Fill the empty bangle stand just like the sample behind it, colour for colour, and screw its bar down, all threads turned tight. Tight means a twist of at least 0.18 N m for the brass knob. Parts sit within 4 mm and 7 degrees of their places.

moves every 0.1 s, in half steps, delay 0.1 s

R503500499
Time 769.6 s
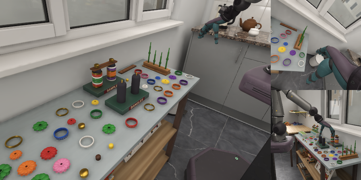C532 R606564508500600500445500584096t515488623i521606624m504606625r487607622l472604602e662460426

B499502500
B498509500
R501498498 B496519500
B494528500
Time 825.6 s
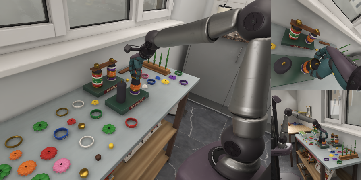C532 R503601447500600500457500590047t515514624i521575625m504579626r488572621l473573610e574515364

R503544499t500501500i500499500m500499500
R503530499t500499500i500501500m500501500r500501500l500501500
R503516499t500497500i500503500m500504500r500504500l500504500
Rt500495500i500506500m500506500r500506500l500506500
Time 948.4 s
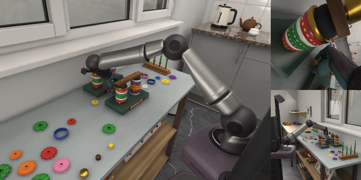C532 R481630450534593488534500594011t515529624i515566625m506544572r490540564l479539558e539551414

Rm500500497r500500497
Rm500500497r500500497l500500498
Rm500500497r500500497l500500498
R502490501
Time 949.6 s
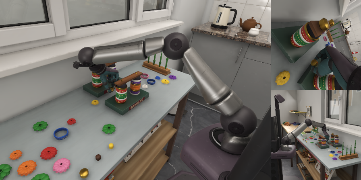C532 R473620439528595490534499594011t515529624i515566625m507544563r490541556l478541551e538548409

R441492404504498514500e467514460
R441496406506498519500
R440500415508496526500
R444504429511494535500
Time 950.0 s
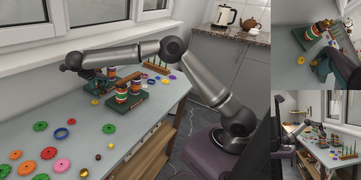C532 R461619423519598494533500595012t515529624i515566625m507545562r490543556l478542551e532550401

R448506447512492540500
R456510462513492544500
R458512473513492544500
R462514481512492546500e518478497
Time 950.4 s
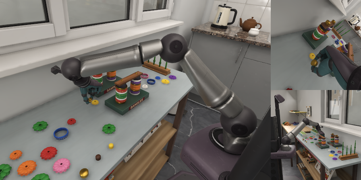C532 R451621414496600502528499596012t515529624i515566625m507545562r490543556l478542551e533547396

R465514486510492546500
R467516491510492546500
R469516492510490546500
R471516492510490546500
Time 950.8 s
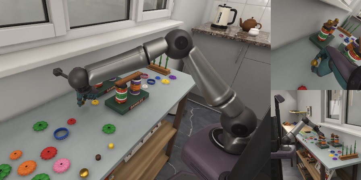C532 R443624413470595508524499597012t515529624i515566625m507545562r490543556l478542551e536543395

R470518494510490546500
R470516494507492542500
R475514494506494538500
R483510494504496527500
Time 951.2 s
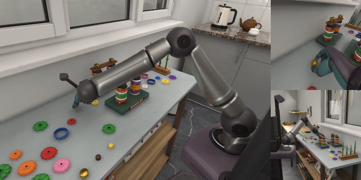C532 R437626412446583511519500598012t515529624i515566625m507545562r490543556l478542551e537541393

R492504497501496515500
hold
hold
hold
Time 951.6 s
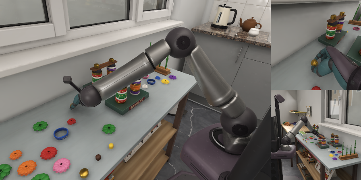C532 R435627411438578510517500599012t515529624i515566625m507545562r490543556l478542551e537541392

R503502499
R503506499502502501500
R503512499
R503516499t500506499i501494499
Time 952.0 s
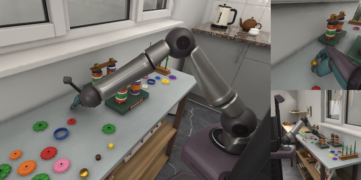C532 R435628411438578511517500599012t515529624i515566625m507545562r490543556l478542551e536541392

R502516501t500502500i500498500
R502512501t500499500i500501500
R502506501t500497500i500503500
Rt500495500i500505500
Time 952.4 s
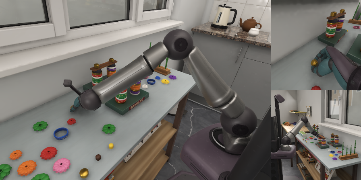C532 R435631411438578512518499598013t515528624i515568625m507545562r490543556l478542551e535542392

Rt500491500i500508500m500499505r500498504l500498503
Ri500506500m500499506r500499504l500499503
Rm500501507r500498507l501498506
Rm500500506r500500504l501499503
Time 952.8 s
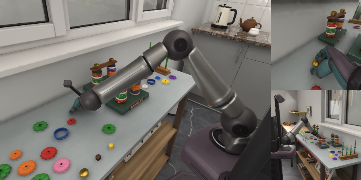C532 R435631411438578512518499598025t515519624i515575625m507544567r490542559l478541553e535542392

R503494499m500500505r500500504
R503484499m500499504r500500502l500500502
R503468499499496497500t500497500i500502500r500500502
R502450501497492489500r500500502e520484515
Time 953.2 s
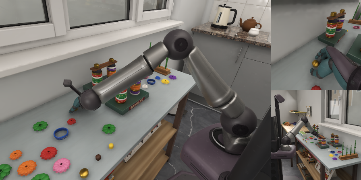C532 R435630411438578511517499598026t515518624i515575625m507544573r490541564l478540557e535542392

R499442502497488482500t500495500i500505500l500500502
R499446502496486473500r500499501
R497456501496484473500t500496500i500504500r500499501
R500466500497486476500l501499501
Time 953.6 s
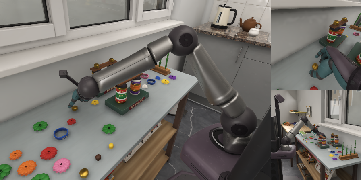C532 R435622411447584506511500599033t514514624i515580625m507544574r490541566l478540559e539539394

R500478500499490485500
hold
R502494501
hold
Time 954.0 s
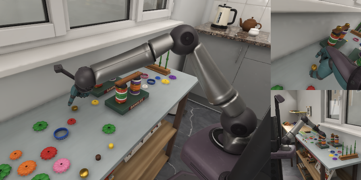C532 R435618411454589502505500600035t514512624i515582625m507544574r490540566l479539560e540539396

hold
hold
hold
Rt501497501i501504501m499500504
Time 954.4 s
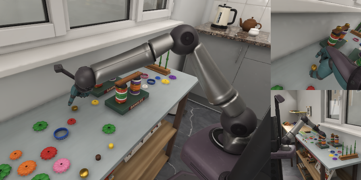C532 R435618411454589502505500600035t514512624i515582625m507544574r490540566l479539560e540539396

Rt501490501i503512501m499502521
Rt501482500i505516500m498523542
Rt500480499i506519499m500555545
Rt500485498i506513498m501554529
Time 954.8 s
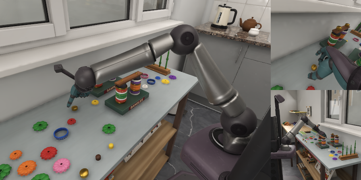C532 R435618411454589502505500600060t515499625i518595626m505553607r490540566l479539560e540539396

Rm502537510
Rm501518500
hold
R503498499501498498500t500502501i500499501m500503499
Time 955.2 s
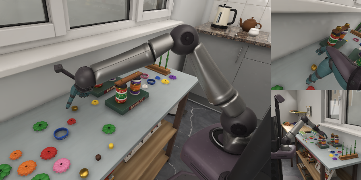C532 R435618411454589502505500600096t515488623i523605624m506604626r490540566l479539560e540539396

R502498501501490496500
R502498501500480494500t500504501i500496501m500496500
R501500503501468492500t500505501i500495501m500498500r500500499l500500499
R499500502502460488500t500505501i500495501m500496500r499500500
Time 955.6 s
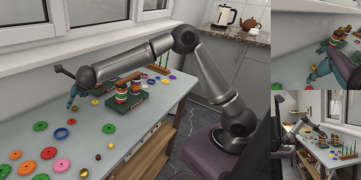C532 R435619411457590499498500600096t515490624i523602625m506603625r490540566l479539560e540539397

R499500502502456488500t500504501i500498500m500499500r500500499
R499500502503454486500t500507502i500497501m500497500r500501498l500501498
R501500503504454487500t500502500i500497500m500495500r500500501l500500501e517504537
R501500503504456487500i500496500r500500501l500500501
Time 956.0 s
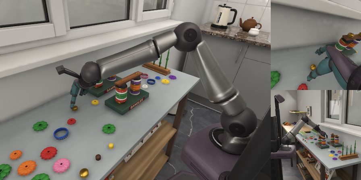C532 R435619411465593490472500596087t515498626i523598626m506600625r490541565l479539558e543538401

R500500500506456489500m500495500
R500500500506456489500t500501499i501497499m500495500
R500500500508454490500t500503500i501497500m500495500
R500500500508454488500t500504500i500496500m500495500
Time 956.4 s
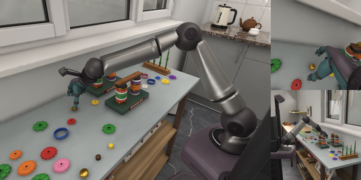C532 R435620411476596486448499585081t515498625i524593625m506594625r490540566l478539560e546539407

R500500500508454490500t500504500i500495500m500495500
R500500500509456491500t500504500m500495500
R500500500509456491500t500504500i500496500m500495500e506524540
R500500500511456491500t500509500i500495500m500495500
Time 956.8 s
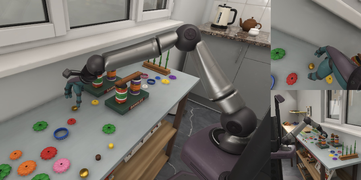C532 R435620411486598486427500568070t515503625i524588625m506588625r490540566l478539560e548541413

R500500500511454493500t500504500i500495500m500496500
R503502499513454494500t500504500i500495500m500495500
R503500499512454496500t500503500i500496500
R501500496512454496500i500495500m500495500
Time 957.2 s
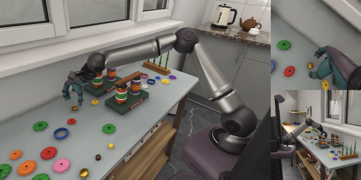C532 R435621412495599490411500546059t515508625i524582625m506582625r490540566l478539560e548545419

R501500498512456496500t500504500i500495500m500496500
R501502498512456496500t500504500i500495500m500495500
R503502499511460497500t500504500e499534529
R503500499511466499500t500504500
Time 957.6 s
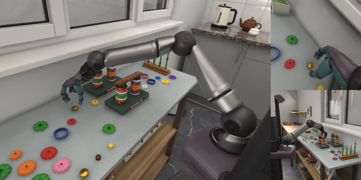C532 R435621411499600496402500520048t515513625i524577625m506576625r490540566l478539560e549550424

R503500497506478500500t500504500
R503498499t500502500i500498500m500499500
Rt500506499i500496499m500497499r500500498l501500498
Rt500502500i500500499m501500500r500501500l501500500
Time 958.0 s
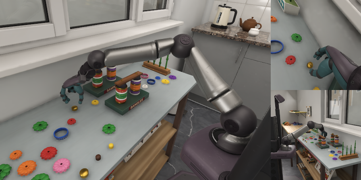C532 R435622412500600500400500508043t515517625i524575625m506575625r490540566l478539560e549553427

Ri500501500m500501500r500500501
Rr500500501l500500501
R503502499m500501500
R503512499
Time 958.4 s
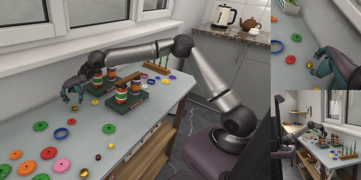C532 R435622412500600500400500508041t515519625i524575625m506575625r490540566l479539560e549553427

R504526501
R504538501
R504540501t500513500i500488500m500488500
R503536499
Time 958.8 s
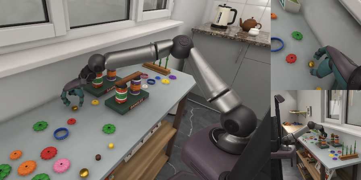C532 R435627412500600500400500508041t515519625i524575625m506575625r490540566l479539560e548554427

R502524501i500489500m500489500
Rt500504498i500499499m500499499r500500499l500500499
Rt501509497i499498499m500499499r500500497l500500497
Rl501500497
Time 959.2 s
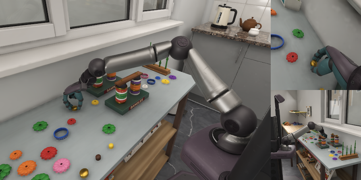C532 R435630412500600500400500508023t515527625i524565625m506565625r490540566l479539559e547556427

R503502499i499496499m500497499r500500497
Rr500500497l501501497
R503498499
R503488499500496500500r500500497
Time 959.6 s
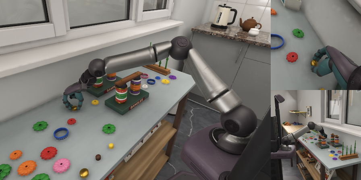C532 R435631412500600500400500508022t515529624i524566625m506565625r490540562l479540555e547556427

R504472499500490500500r500500497l500500498
R509442503500478500500e518510523
R521418507502466501500r500501497l500500498e529512533
R543406510500450500500
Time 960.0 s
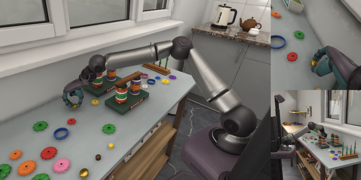C532 R436625412500600500400500500022t515529624i524566625m506566625r490540559l479540553e549556429

R565406515500438500500
R580412520500432500500r499501499l500501499
R587420523500430500500
R591426524498430499500e543532542
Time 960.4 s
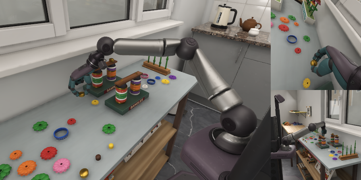C532 R446610415500600501406500465022t515529624i524566625m506566625r490541557l479540552e558559437

R591428524498428499500r500502499l500501499e533532534
R593428525498428499500e523526525
R594430523501428498500e516516516
R595438523501428498500
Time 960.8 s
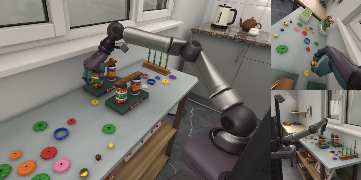C532 R461597419499600501429500430022t515529624i524566625m506566625r490543556l478542551e565563443

R597448524501430498500
R597466526499434497500
R591482524499438497500
R572496518499452497500
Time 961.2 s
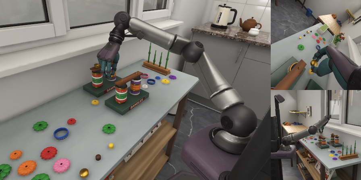C532 R477589423499600501462500407022t515529624i524566625m506566625r490543556l478542551e568565445

R551500513501466498500
R530502506
hold
R506500500
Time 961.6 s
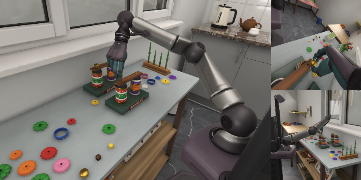C532 R486589425499600500481500402022t515529624i524566625m506566625r490543556l478542551e570566447

hold
hold
hold
R506504502
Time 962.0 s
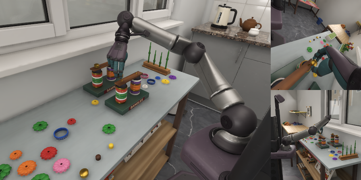C532 R486590425500600501481500402022t515529624i524566625m506566625r490543556l478542551e571566447

R511508504e506514508
R515512507e511516510
R515512507
R511508504
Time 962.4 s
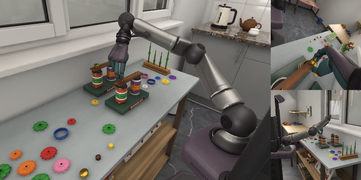C532 R487591426500600501481501402022t515529624i524566625m506566625r490543556l478542551e572567448

hold
hold
hold
R502500501
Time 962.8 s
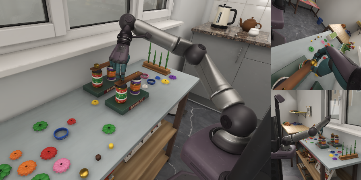C532 R488592426500600501481501402022t515529624i524566625m506566625r490543556l478542551e573568448

R502504501
R502506501
R502508501
R502508501
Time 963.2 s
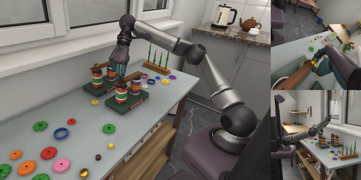C532 R488593426500600501481501402022t515529624i524566625m506566625r490543556l478542551e573568449

R502508501
hold
hold
R502502501500546500500t500509498i499494499m500496499
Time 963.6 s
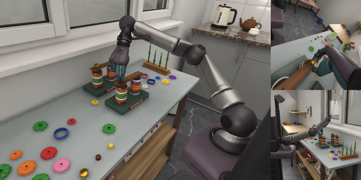C532 R488594426500600500481500402022t515529624i524566625m506566625r490543556l478542551e573569449

R502502501500592500500t501515496i499491498m499493498l500500501e598468510
R504500499500626500500t501517495i499490497m499493497
R504500499499636502500m500492497e634418477
R503500499499638502500m500492497
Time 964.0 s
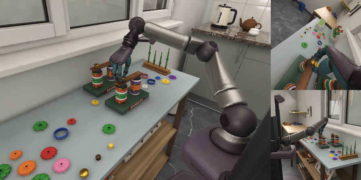C532 R488594426501600501435501424020t514530624i524566625m506565625r490543556l478542551e586564450

R503500499499634504500t503516495i498490497l501500500
R501500498499610504500e559376406
R499500497501584504500
R497500497501584503500
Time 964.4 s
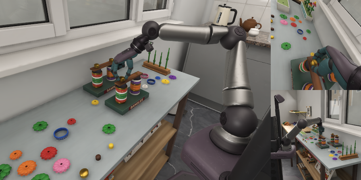C532 R488594426500600500401501487020t514530624i524565625m506564625r490543556l478542551e603543437

R499500497500600500500
R499502497500616500500t504518495m500495498e454376314
R499502497499626502500
R500498500501630503500e423444369
